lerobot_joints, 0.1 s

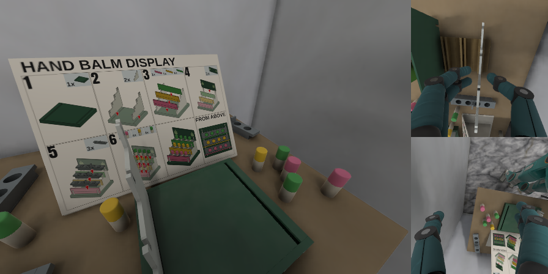R joints 100 120 -72 129 -63 95 91, 268 -400 345, 1 1 -100, -54 84 0, 126, tips 0 -75 146, 12 74 147, -12 74 147. L joints 83 106 -99 79 -67 71 5, 338 643 182, -3 -1 -100, 94 34 -3, 27, tips 0 22 145, 12 -23 146, -12 -21 147. Torso joints 479. Base. Head -6 33. Camera 197 -9 293, 83 -9 -55, -10 -99 0
{"right_j1.pos": 100.0, "right_j2.pos": 119.6, "right_j3.pos": -72.3, "right_j4.pos": 129.2, "right_j5.pos": -63.4, "right_j6.pos": 95.0, "right_j7.pos": 90.5, "right_grip.pos": 100, "right_thumb_x.pos": 0.0, "right_thumb_y.pos": -74.9, "right_thumb_z.pos": 145.6, "right_index_x.pos": 11.5, "right_index_y.pos": 73.6, "right_index_z.pos": 146.7, "right_middle_x.pos": -11.5, "right_middle_y.pos": 73.6, "right_middle_z.pos": 146.7, "left_j1.pos": 83.1, "left_j2.pos": 106.3, "left_j3.pos": -98.7, "left_j4.pos": 79.4, "left_j5.pos": -67.1, "left_j6.pos": 71.3, "left_j7.pos": 5.0, "left_grip.pos": 21, "left_thumb_x.pos": 0.0, "left_thumb_y.pos": 22.1, "left_thumb_z.pos": 145.3, "left_index_x.pos": 11.5, "left_index_y.pos": -22.6, "left_index_z.pos": 146.1, "left_middle_x.pos": -11.5, "left_middle_y.pos": -21.4, "left_middle_z.pos": 146.7, "t1.pos": 479.3, "forward.pos": 0.0, "left.pos": 0.0, "turn_left.pos": 0.0, "pan.pos": -5.9, "tilt.pos": 33.2}

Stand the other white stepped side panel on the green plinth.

{"right_j1.pos": 100.0, "right_j2.pos": 119.6, "right_j3.pos": -72.3, "right_j4.pos": 129.2, "right_j5.pos": -63.4, "right_j6.pos": 95.1, "right_j7.pos": 90.5, "right_grip.pos": 100, "right_thumb_x.pos": 0.0, "right_thumb_y.pos": -74.9, "right_thumb_z.pos": 145.6, "right_index_x.pos": 11.5, "right_index_y.pos": 73.6, "right_index_z.pos": 146.8, "right_middle_x.pos": -11.5, "right_middle_y.pos": 73.6, "right_middle_z.pos": 146.8, "left_j1.pos": 80.2, "left_j2.pos": 104.8, "left_j3.pos": -99.8, "left_j4.pos": 79.3, "left_j5.pos": -65.9, "left_j6.pos": 66.7, "left_j7.pos": 4.6, "left_grip.pos": 14, "left_thumb_x.pos": 0.0, "left_thumb_y.pos": 17.0, "left_thumb_z.pos": 145.3, "left_index_x.pos": 11.5, "left_index_y.pos": -18.6, "left_index_z.pos": 146.7, "left_middle_x.pos": -11.5, "left_middle_y.pos": -16.3, "left_middle_z.pos": 146.7, "t1.pos": 479.3, "forward.pos": 0.0, "left.pos": 0.0, "turn_left.pos": 0.0, "pan.pos": -5.9, "tilt.pos": 33.2}
